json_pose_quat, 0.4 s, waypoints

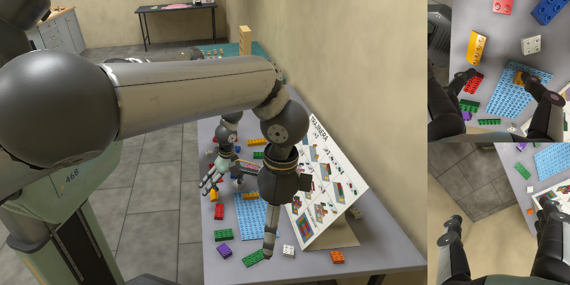R 542 35 1094, 0 0 -100, 0 100 0, 126, tips 0 -75 145, 23 74 147, 0 74 147, -23 74 147. L 329 390 818, 0 0 -100, 78 63 0, 77, tips 0 48 145, 23 -103 129, 0 -47 147, -23 -102 129. Base. Camera 572 -357 1558, -30 77 -57, 94 32 -6
{"right": {"position": [0.542, 0.035, 1.094], "rotation": [0.001, 0.000, -1.000, 0.001], "gripper": 0.126, "thumb": [0.000, -0.075, 0.145], "index": [0.023, 0.074, 0.147], "middle": [0.000, 0.074, 0.147], "ring": [-0.023, 0.074, 0.147]}, "left": {"position": [0.329, 0.390, 0.818], "rotation": [0.000, -0.432, -0.902, 0.000], "gripper": 0.077, "thumb": [0.000, 0.048, 0.145], "index": [0.023, -0.103, 0.129], "middle": [0.000, -0.047, 0.147], "ring": [-0.023, -0.102, 0.129]}, "base": [0.000, 0.000, 0.000]}

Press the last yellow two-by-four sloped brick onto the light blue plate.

{"left": {"position": [0.311, 0.386, 0.818], "rotation": [0.001, -0.688, -0.725, -0.001], "gripper": 0.078, "index": [0.023, -0.103, 0.128], "middle": [0.000, -0.046, 0.147]}}
